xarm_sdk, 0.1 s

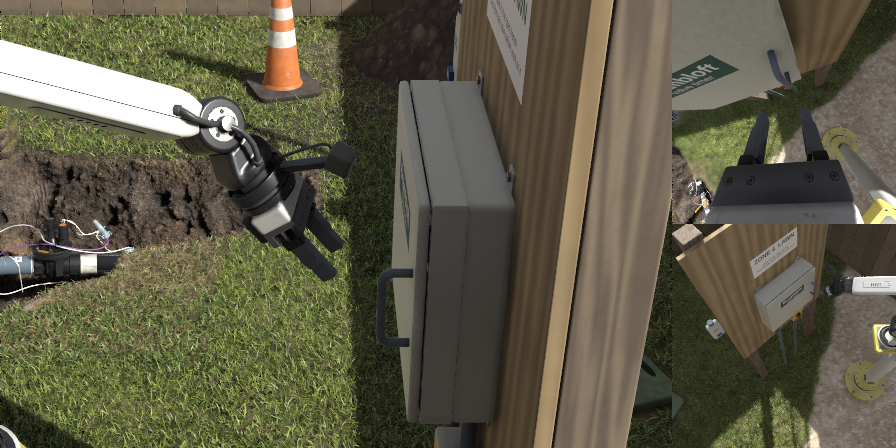R 472 -173 1207, 45 -42 -79, -81 -57 -16, 36. Camera -238 -868 1822, 62 60 -50, 70 -72 1
arm.set_servo_cartesian([471.6, -173.1, 1206.6, -168.3, -36.4, -61.7])
arm.set_gripper_position(450)

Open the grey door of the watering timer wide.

arm.set_servo_cartesian([471.2, -174.2, 1189.5, -178.4, -38.4, -47.0])
